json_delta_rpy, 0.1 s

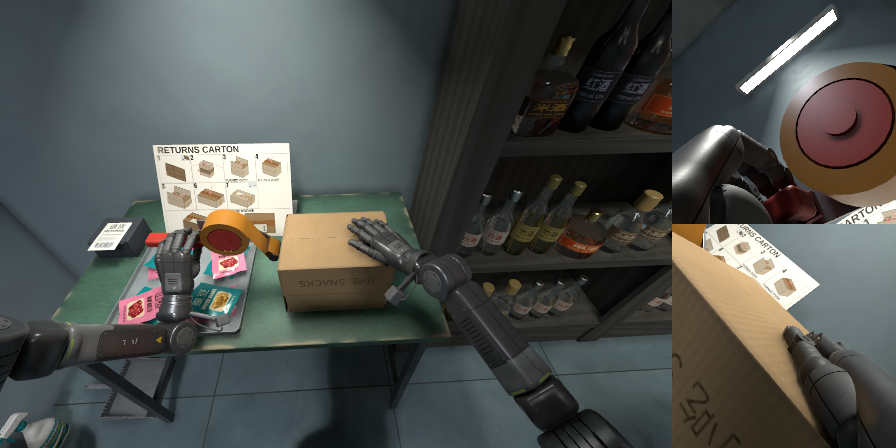R 546 -65 896, 36 28 -89, 71 54 45, 29, tips 55 104 74, 27 143 97, 4 153 102, -18 145 97, -40 123 85. L 543 358 963, 100 7 -3, -3 3 -100, 16, tips 16 -28 124, 22 -59 125, 4 -60 125, -12 -60 121, -27 -59 109. Base. Head 2 43. Camera 74 5 1467, 72 3 -69, 4 -100 0

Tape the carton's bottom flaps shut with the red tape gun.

{"right": {"grip": 0.27}, "left": {"position": {"x": 0.1, "y": -1.0, "z": 0.0}, "grip": 0.01}}
